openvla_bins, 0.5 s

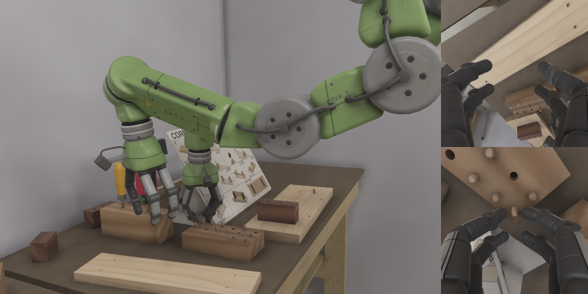R -52 179 1084, 0 96 27, -96 8 -28, 16, tips 18 -16 147, 18 16 146, -18 16 147, -18 -16 147. L -130 124 813, 15 96 26, -57 -13 81, 57, tips 18 37 146, 18 -37 146, -18 -36 146, -18 37 146. Base. Camera 420, -4 -98 -17

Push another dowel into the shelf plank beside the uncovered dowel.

128 128 128 128 128 128 8 128 134 128 128 123 128 128 123 128 128 134 128 128 128 128 128 128 128 117 128 128 128 128 128 128 128 128 128 128 128 128 128 128 128
